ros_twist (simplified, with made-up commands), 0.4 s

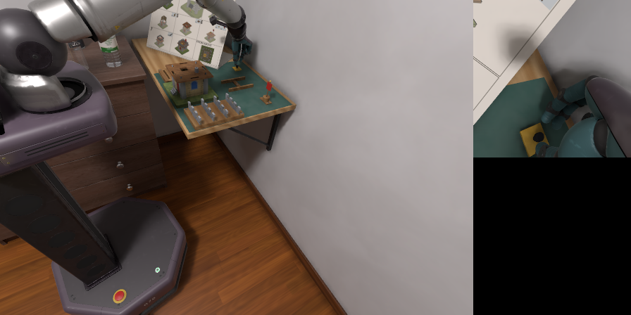R 772 212 837, 0 0 -100, 88 47 0, 22, tips 15 28 124, 24 65 126, 7 66 125, -10 40 66, -22 39 60. Base. Camera 68 -573 1293, 48 49 -73, 77 -63 9

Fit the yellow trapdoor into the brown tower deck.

twist: {linear: {x: 0.000, y: -0.002, z: -0.037}, angular: {x: 0.00, y: 0.00, z: 0.00}}
gripper: {position: 0.012}
thumb: {thumb_x: 0.000, thumb_y: 0.010, thumb_z: -0.002}
index: {index_x: 0.000, index_y: -0.020, index_z: -0.001}
middle: {middle_x: 0.000, middle_y: -0.014, middle_z: -0.001}
ring: {ring_x: 0.000, ring_y: 0.000, ring_z: 0.000}
little: {little_x: 0.000, little_y: 0.000, little_z: 0.000}
cmd_vel: {linear: {x: 0.000, y: 0.000}, angular: {z: 0.000}}
